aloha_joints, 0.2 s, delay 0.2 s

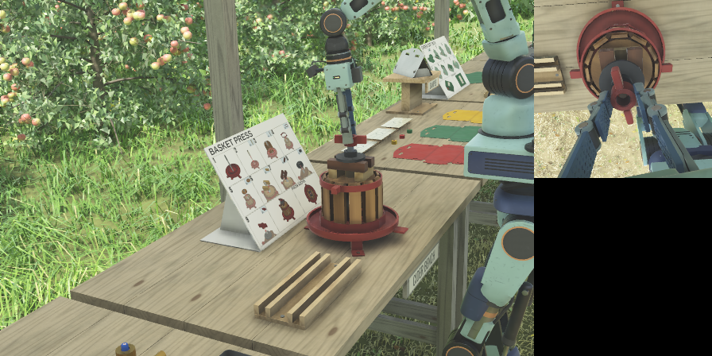R joints -55 19 -27 108 12 62 10, 375 228 1081, -11 -2 -99, 20 -98 -1, 33. Torso joints 425. Base. Camera -308 1741 1509, 50 -81 -31, -86 -51 -6
[-0.954, 0.328, -0.476, 1.891, 0.213, 1.076, 0.180, 0.24, 0.425, 0.000, 0.000, 0.000]

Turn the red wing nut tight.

[-0.953, 0.333, -0.474, 1.894, 0.215, 1.069, 0.177, 0.61, 0.425, 0.000, 0.000, 0.000]
